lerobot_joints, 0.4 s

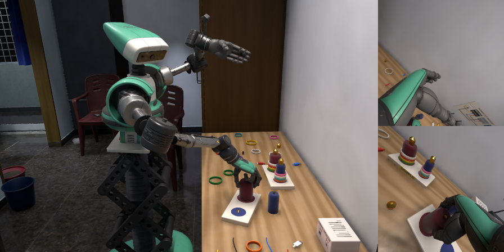R joints 83 66 -106 115 36 -48 70, 480 -234 87, 1 0 -100, 100 6 1, 48, tips 14 16 124, 24 80 125, 6 79 125, -9 40 60, -21 39 55. L joints 108 30 -63 118 -128 85 -21, 457 -62 611, 50 -84 -20, -80 -54 26, 96, tips 15 12 123, 21 -106 124, 4 -106 125, -13 -107 122, -28 -104 102. Torso joints 303. Base. Camera 310 -1353 742, -5 94 -33, 100 4 -4
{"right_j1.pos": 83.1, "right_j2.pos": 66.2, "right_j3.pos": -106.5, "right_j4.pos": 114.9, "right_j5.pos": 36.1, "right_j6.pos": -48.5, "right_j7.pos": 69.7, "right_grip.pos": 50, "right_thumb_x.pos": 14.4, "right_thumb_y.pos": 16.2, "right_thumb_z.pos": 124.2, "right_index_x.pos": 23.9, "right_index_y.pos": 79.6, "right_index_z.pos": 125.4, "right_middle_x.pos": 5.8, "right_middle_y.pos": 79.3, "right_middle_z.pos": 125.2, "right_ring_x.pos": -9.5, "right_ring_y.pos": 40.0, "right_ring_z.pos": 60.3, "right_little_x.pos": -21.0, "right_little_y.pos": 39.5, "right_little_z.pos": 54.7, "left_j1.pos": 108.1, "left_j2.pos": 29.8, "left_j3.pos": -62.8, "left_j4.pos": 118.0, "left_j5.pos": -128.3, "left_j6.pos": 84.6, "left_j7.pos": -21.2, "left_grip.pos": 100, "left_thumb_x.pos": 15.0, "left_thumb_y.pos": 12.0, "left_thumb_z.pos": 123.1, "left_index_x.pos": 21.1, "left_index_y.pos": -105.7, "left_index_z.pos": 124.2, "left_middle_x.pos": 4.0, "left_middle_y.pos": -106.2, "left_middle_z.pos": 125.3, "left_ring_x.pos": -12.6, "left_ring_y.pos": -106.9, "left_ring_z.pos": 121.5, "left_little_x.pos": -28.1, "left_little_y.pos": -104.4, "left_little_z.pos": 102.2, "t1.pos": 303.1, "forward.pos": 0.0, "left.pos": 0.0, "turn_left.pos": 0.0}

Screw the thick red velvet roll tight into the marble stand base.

{"right_j1.pos": 79.2, "right_j2.pos": 61.4, "right_j3.pos": -103.0, "right_j4.pos": 115.2, "right_j5.pos": 31.3, "right_j6.pos": -64.3, "right_j7.pos": 89.7, "right_grip.pos": 35, "right_thumb_x.pos": 16.7, "right_thumb_y.pos": 29.5, "right_thumb_z.pos": 122.0, "right_index_x.pos": 23.0, "right_index_y.pos": 71.5, "right_index_z.pos": 124.4, "right_middle_x.pos": 6.1, "right_middle_y.pos": 71.5, "right_middle_z.pos": 123.4, "right_ring_x.pos": -9.5, "right_ring_y.pos": 41.0, "right_ring_z.pos": 57.3, "right_little_x.pos": -21.2, "right_little_y.pos": 40.7, "right_little_z.pos": 51.5, "left_j1.pos": 108.2, "left_j2.pos": 29.6, "left_j3.pos": -62.8, "left_j4.pos": 117.7, "left_j5.pos": -128.3, "left_j6.pos": 84.6, "left_j7.pos": -21.2, "left_grip.pos": 100, "left_thumb_x.pos": 15.0, "left_thumb_y.pos": 12.0, "left_thumb_z.pos": 123.1, "left_index_x.pos": 21.1, "left_index_y.pos": -105.6, "left_index_z.pos": 124.2, "left_middle_x.pos": 4.0, "left_middle_y.pos": -106.2, "left_middle_z.pos": 125.3, "left_ring_x.pos": -12.6, "left_ring_y.pos": -106.9, "left_ring_z.pos": 121.5, "left_little_x.pos": -28.1, "left_little_y.pos": -104.4, "left_little_z.pos": 102.2, "t1.pos": 302.7, "forward.pos": 0.1, "left.pos": -0.1, "turn_left.pos": 0.0}
